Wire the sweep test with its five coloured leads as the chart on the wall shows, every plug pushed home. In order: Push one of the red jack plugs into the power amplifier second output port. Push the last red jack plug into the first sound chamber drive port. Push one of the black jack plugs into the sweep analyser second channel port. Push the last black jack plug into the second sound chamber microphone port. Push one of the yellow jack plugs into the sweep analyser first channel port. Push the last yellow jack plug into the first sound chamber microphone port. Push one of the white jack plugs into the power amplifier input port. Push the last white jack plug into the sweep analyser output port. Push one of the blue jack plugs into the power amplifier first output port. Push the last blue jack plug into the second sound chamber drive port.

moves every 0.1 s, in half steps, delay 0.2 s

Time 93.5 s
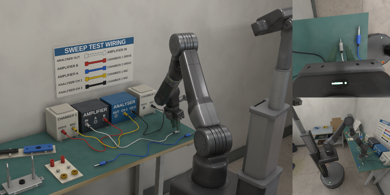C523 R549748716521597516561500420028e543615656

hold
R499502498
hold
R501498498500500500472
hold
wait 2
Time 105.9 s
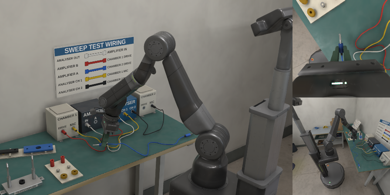C523 R456735648475597494480501598014e515605613

R496498571502538499500
R497500573500538500500
R497502573501538502500
R498500573502538501500
R496500571502538499500
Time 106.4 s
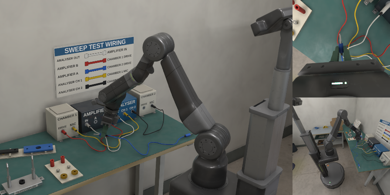C523 R455734668474596504516501599014e515608621

R496500571500538500500
R496502571501538502500
R497502573502536501500
R496504571502536499500
R494508570500538500500
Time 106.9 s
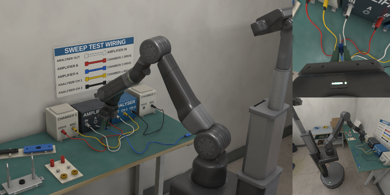C523 R453734688477596513550500587014e512613629

R488516565501538502500
R486526557502536501500
R486530541502526499500
R488528526500516500500
R493514512501508502500
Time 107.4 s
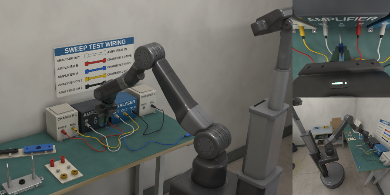C523 R450739705482596521576500565014e507622637

R499502502
R501498498
hold
hold
hold
R501498498
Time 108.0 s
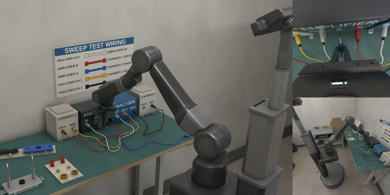C523 R449742708483596522579500561014e504627640

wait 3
R499498502
R496498507
R494498510
R492498510
R489498513
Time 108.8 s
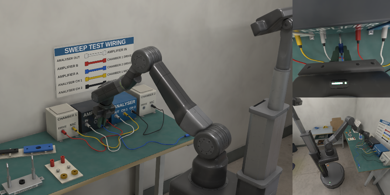C523 R448742709483596522579500561014e504627640

R488498518
R486498518
R488498518
R487498520
R485498521
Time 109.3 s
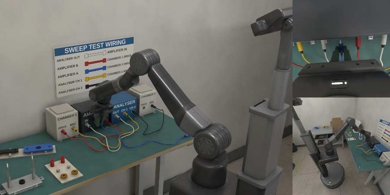C523 R445742712483596521579500561014e502631642

R481498524
R482498525
R487498520
R488498518505500503500
R491498513
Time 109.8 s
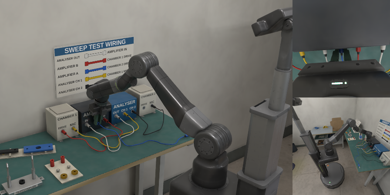C523 R443742715485597520579500561014e501635645

R496498507
R501498502
R503498497
hold
hold
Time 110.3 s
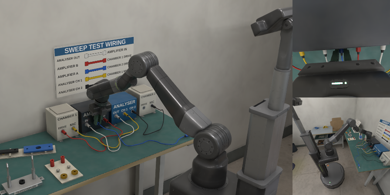C523 R443742715484597521579500561014e501634644

R504498499502500501515
hold
hold
hold
R501494498
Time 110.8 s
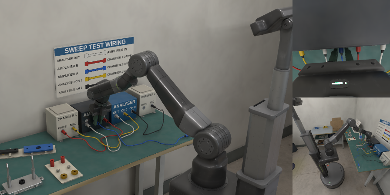C523 R443742715483596522579500561029e501633644

R503476495500502500500
R510454491500506500500
R529436486500518500500
R552430484500530500500
R579448487500536500500
